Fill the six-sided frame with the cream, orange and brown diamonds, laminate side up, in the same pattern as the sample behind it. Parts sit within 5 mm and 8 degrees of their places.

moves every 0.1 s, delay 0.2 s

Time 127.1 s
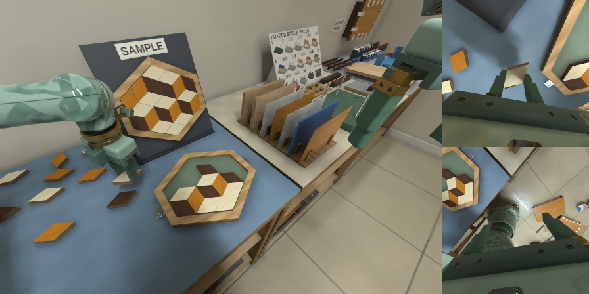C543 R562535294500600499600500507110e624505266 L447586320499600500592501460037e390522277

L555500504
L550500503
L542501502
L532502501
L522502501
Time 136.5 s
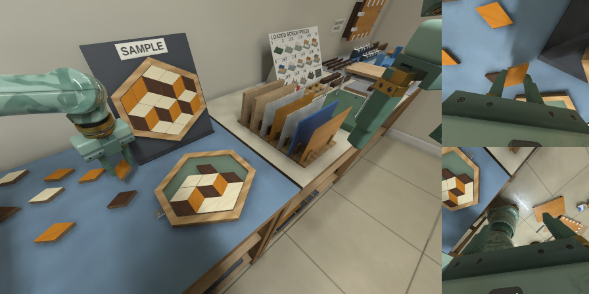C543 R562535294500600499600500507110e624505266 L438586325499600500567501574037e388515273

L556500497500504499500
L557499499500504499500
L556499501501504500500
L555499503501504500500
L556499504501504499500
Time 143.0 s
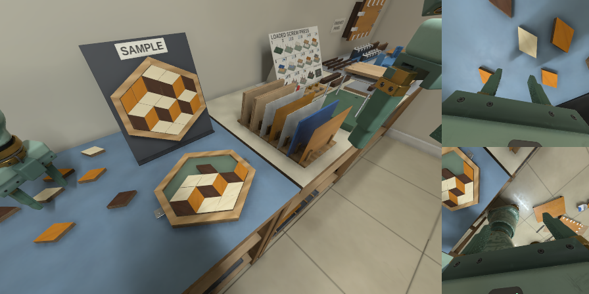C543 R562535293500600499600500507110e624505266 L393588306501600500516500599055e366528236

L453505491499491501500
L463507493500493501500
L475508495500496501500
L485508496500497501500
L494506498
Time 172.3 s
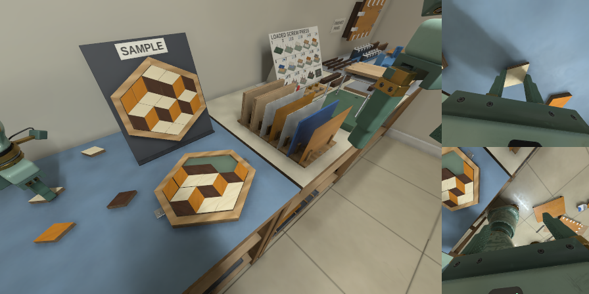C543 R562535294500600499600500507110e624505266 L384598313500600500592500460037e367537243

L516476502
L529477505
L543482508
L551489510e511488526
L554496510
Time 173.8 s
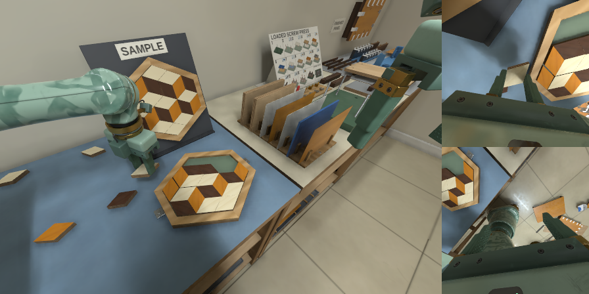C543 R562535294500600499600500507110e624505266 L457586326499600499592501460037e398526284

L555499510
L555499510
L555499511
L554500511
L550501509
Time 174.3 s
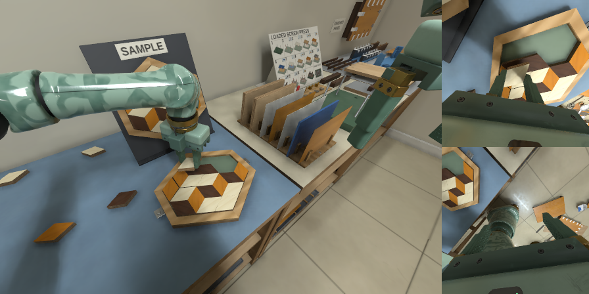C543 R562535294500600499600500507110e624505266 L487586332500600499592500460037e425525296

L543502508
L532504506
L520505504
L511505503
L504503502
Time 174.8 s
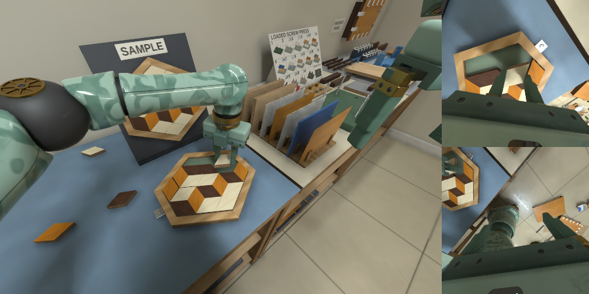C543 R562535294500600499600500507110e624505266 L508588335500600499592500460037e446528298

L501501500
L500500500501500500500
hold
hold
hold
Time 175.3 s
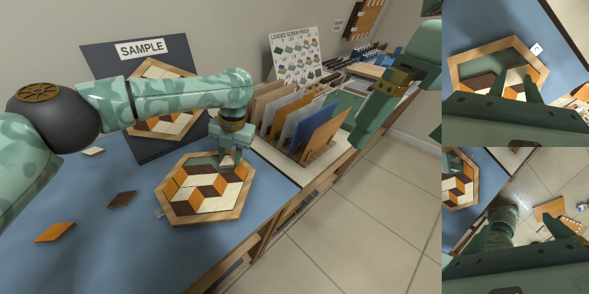C543 R562535294500600499600500507110e624505266 L509589336500600500592500460037e447529298

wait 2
L499503499
L498507499500501500500
L499508499
L500506498
L500503495
L500501493
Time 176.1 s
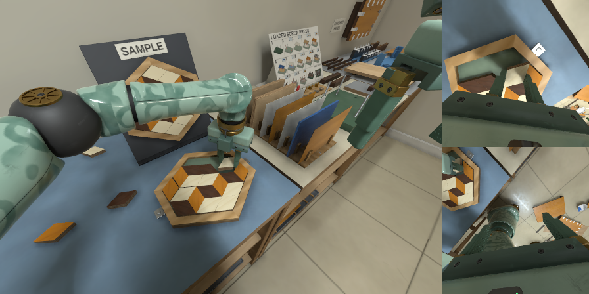C543 R562535294500600499600500507110e624505266 L509592336500600500591500459037e447530298

L500502495
L501504498
L501503499
L501501498
L500500499
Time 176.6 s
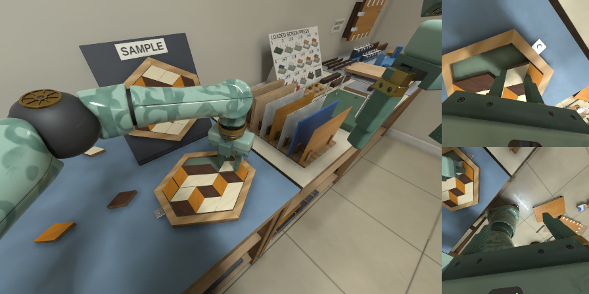C543 R562535294500600499600500507110e624505266 L509594334500600500591500459037e446531298

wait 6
L500499498
hold
hold
L500500499499500500518
hold
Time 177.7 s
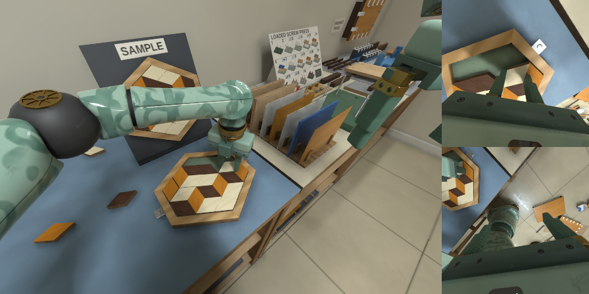C543 R562535294500600499600500507110e624505266 L509594334500600501591500460037e446531298

L500499499500500500500
hold
L499498500
L496494498
L491489496
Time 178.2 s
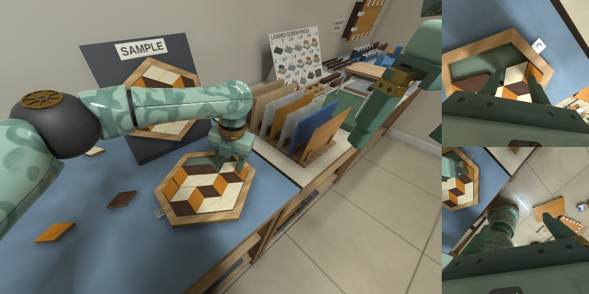C543 R562535294500600499600500507110e624505266 L509594333500600500591500460055e446531298

L482488492
L472489487
L462492483
L455496480499501500500
L452498478
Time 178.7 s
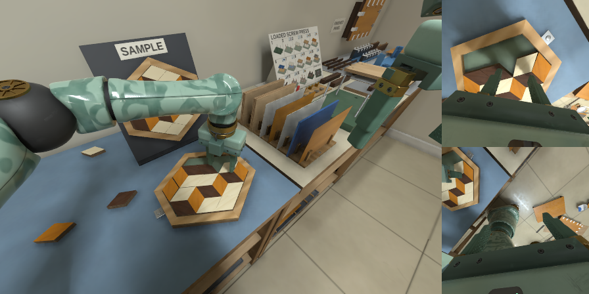C543 R562535294500600499600500507110e624505266 L499589329500600501591500459055e432526297

L451499478
L451500478
L451500477499501500500
L451500477
L451500478
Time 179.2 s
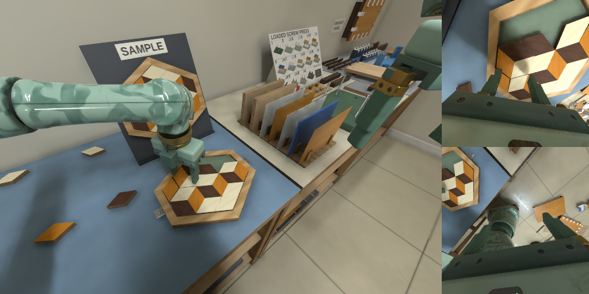C543 R562535294500600499600500507110e624505266 L473588318501600501591500458055e404525288

L451500478
L452500478499501501500
L451500477
L451500477
L451500478499501500500
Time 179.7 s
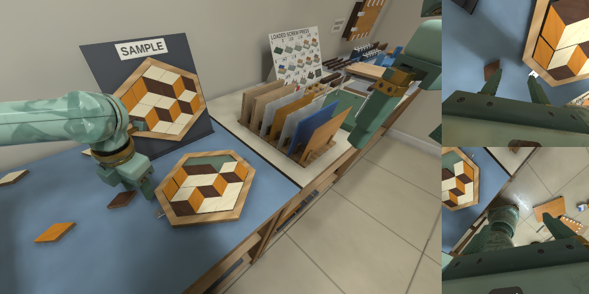C543 R562535294500600499600500507110e624505266 L447589307501600501590500457055e382527269

L451500478
L451500478
L453502478
L459505480499501501500
L466508484
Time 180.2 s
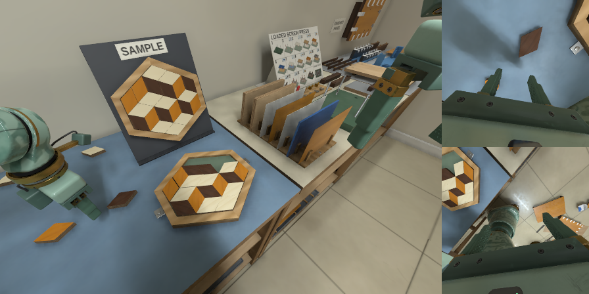C543 R562535294500600499600500507110e624505266 L421589295501600501590500456055e367532242

L477509490
L487508494
L494506497
L498503498
L499501499
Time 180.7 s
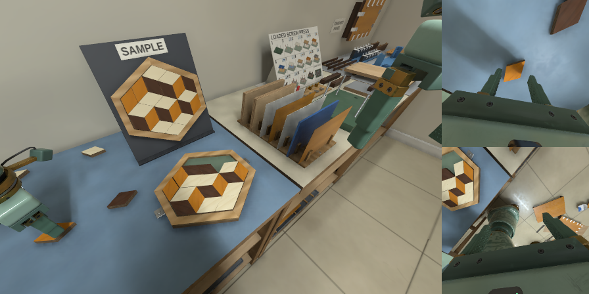C543 R562535294500600499600500507110e624505266 L407593289500600500590500455055e364535230

hold
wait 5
L500500501
hold
hold
hold
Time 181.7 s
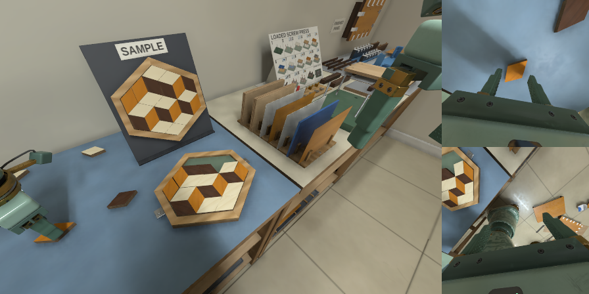C543 R562535294500600499600500507110e624505266 L407594289500600500590500456055e364535231

L500505499500499500500
L500510499
L500511500500499500500
L500508500
L500504499
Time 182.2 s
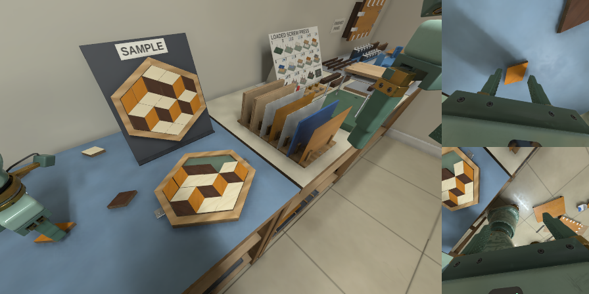C543 R562535294500600499600500507110e624505266 L407597289500600500590500457055e365536231

L500501499
hold
hold
L500499500500500500460
L500499500500500500460
L500500500500500500462
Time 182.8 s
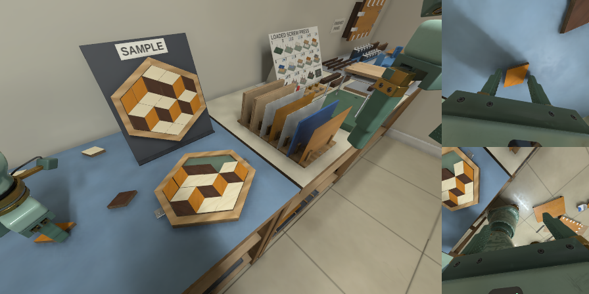C543 R562535294500600499600500507110e624505266 L407598289500600500590500457037e365536231

L500500499
L501496499
L502490500
L506483504500498500500
L514477508500495500500
L524478513500492500500
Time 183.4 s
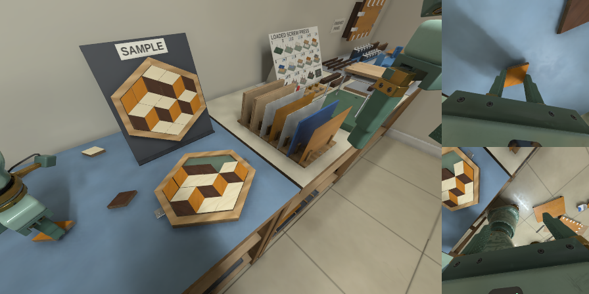C543 R562535294500600499600500507110e624505266 L408595290500600500590500457037e365536231

L535483519500488500500
L542490523500486500500e516484548
L545496524501486500500e521484549
L545498524501485500500
L545499524501485500500
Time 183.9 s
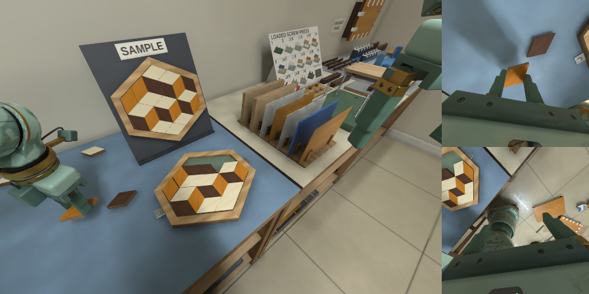C543 R562535294500600499600500507110e624505266 L427586300499600500598500479037e372528254

L545500525501485500500
L545501525501485499500
L545500525501485499500
L546500525501484499500
L545500524501484500500
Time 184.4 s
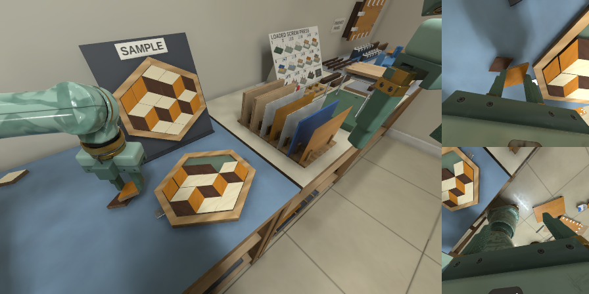C543 R562535294501600499600500507110e624505266 L452586314500600499600501507037e390522277

L545500525501485500500
L545500525502485499500
L545500525502485499500
L545500525501485500500
L545500525501485500500
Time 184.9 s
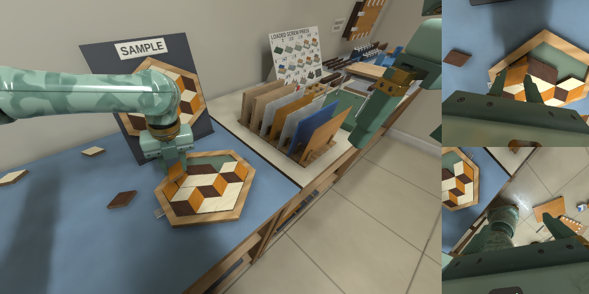C543 R562535294501600499600500507110e624505266 L477586327500600500593500536037e415519292

L542501523501486499500
L535503520501488499500
L526505515501491499500
L517506510502494500500
L509505506501497500500
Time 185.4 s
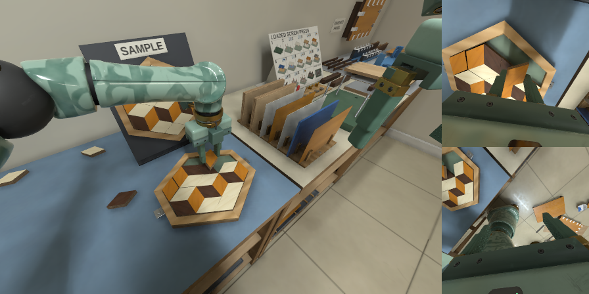C543 R562535294500600499600500507110e624505266 L498588338500600499582501557037e439522297

L504503503
hold
hold
hold
hold
hold
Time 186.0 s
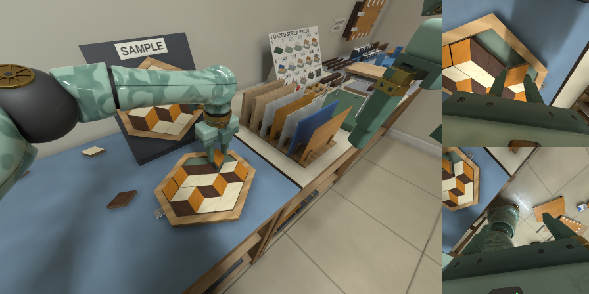C543 R562535294500600499600500507110e624505266 L500589340500600500581500559037e443523297

hold
L499502500
L499505500500499500500
L499506500
L499506499
L500503495
L501501492
L500502495
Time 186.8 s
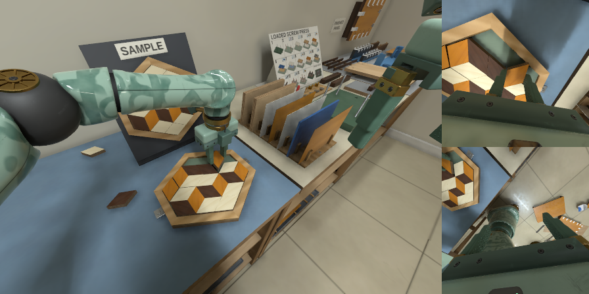C543 R562535294500600499600500507110e624505266 L500592340500600500580500560037e442525298

L500505498
L500504499
L501501498
hold
L500499500
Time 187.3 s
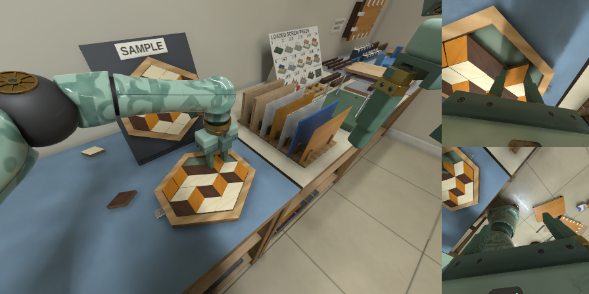C543 R562535294500600499600500507110e624505266 L500594338500600500580500560037e442525298

hold
hold
hold
L499500500501500500518
hold
L500499499500500500500
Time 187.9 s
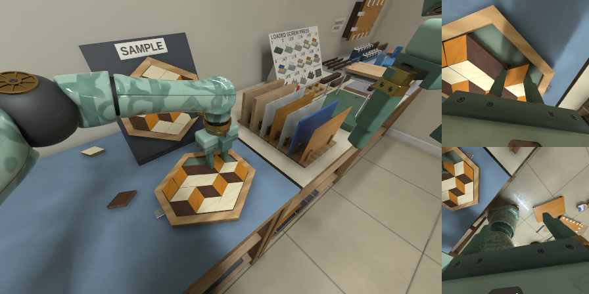C543 R562535294500600499600500507110e624505266 L500594338500600500580500560037e441525298

hold
L498496499
L494491498500501500500
L486488496500502500500
L475487493500504500500
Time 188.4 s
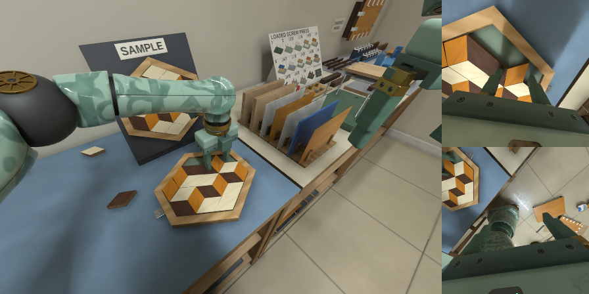C543 R562535294500600499600500507110e624505266 L499593338500600500580500560055e440524297

L463490490500506500500
L452494488499507500500
L446497487499508500500
L444499488499508500500
L444500489499508500500
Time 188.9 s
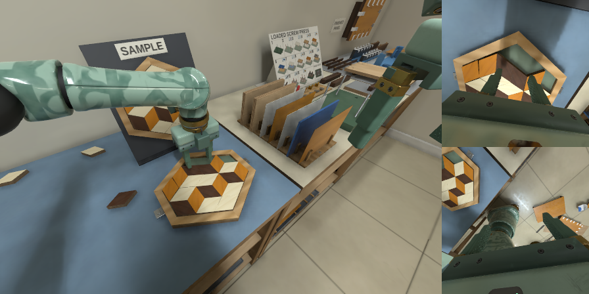C543 R562535294500600499600500507110e624505266 L481588333500600500586500552055e418520293

L445500490499509500500
L445499490499509500500
L444500491499508501500
L444500492500508501500
L444500493500508500500
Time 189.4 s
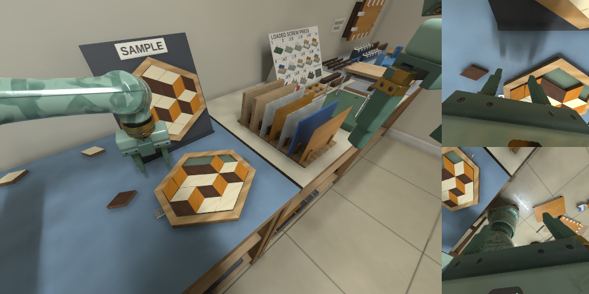C543 R562535294500600499600500507110e624505266 L451588328501600500593499537055e394523280

L444500494499508500500
L444500495499509501500
L444500495499509501500
L445500496500508500500
L444499497500508500500
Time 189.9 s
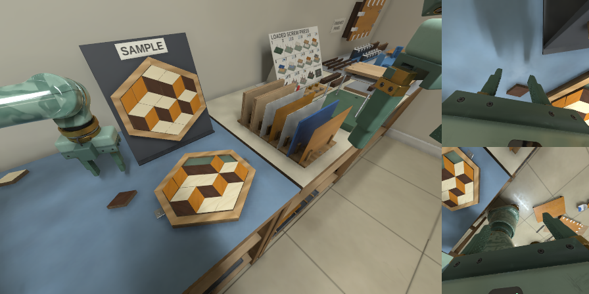C543 R562535294500600499600500507110e624505266 L420588325500600500598500522055e378528264

L444499498500508501500
L445500499500508501500
L445500500499508500500
L445499501500508500500
L444499502500508501500
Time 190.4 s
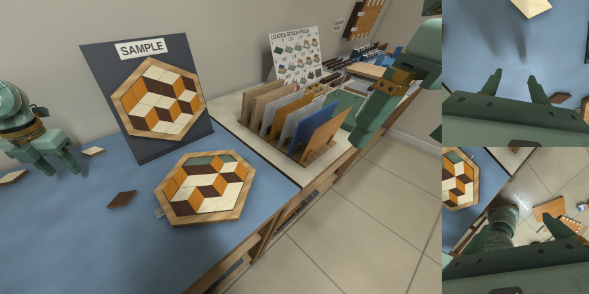C543 R562535294500600499600500507110e624505266 L390588324501600500600499506055e371532253

L445500503500508501500e501501502
L445500505500508501500e504501508
L449502505500508501500e507501513
L457506504500507501500
L469508504501505501500
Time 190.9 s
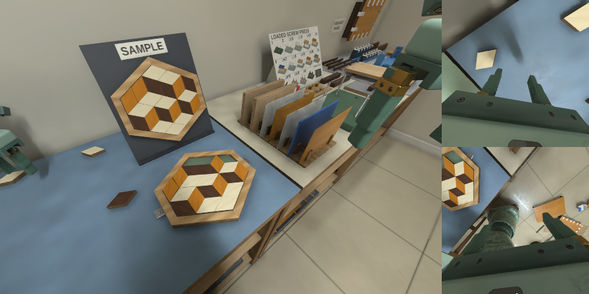C543 R562535294500600499600500507110e624505266 L359588326501600500600499491055e372533256

L481509503
L490507503500501501500
L497504502
L500502500
hold
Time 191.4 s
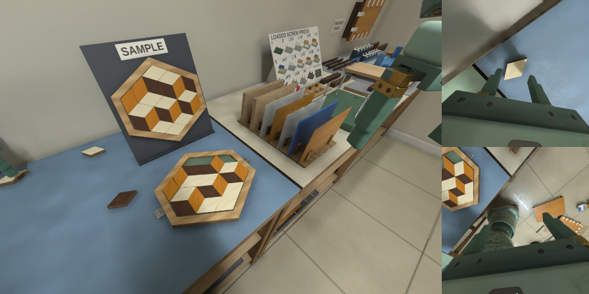C543 R562535294500600499600500507110e624505266 L347593328501600500599499485055e376536261

hold
hold
L500499500
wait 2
L500505501501501500500
L500511502
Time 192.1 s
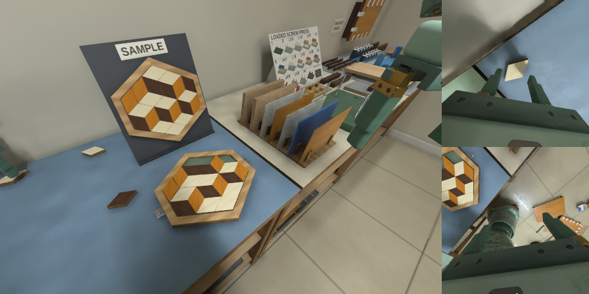C543 R562535294500600499600500507110e624505266 L347594328500600500599500485055e375536261

L500511501500501500500
L500508500
L500504499
hold
hold
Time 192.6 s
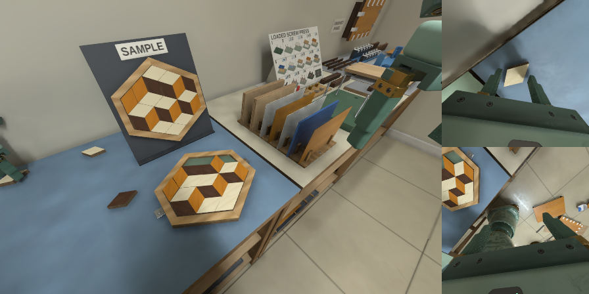C543 R562535294500600499600500507110e624505266 L346598328500600500599500483055e376538262

L500499500500500500460
L500499500500500500460
L501499500500500500460
hold
L500498499
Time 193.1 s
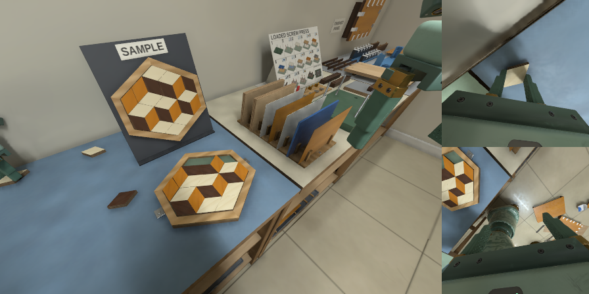C543 R562535294500600499600500507110e624505266 L347599328500600500599500483037e376538262

L501493499
L504486499
L512479499500501500500
L522476498
L535480497500501500500
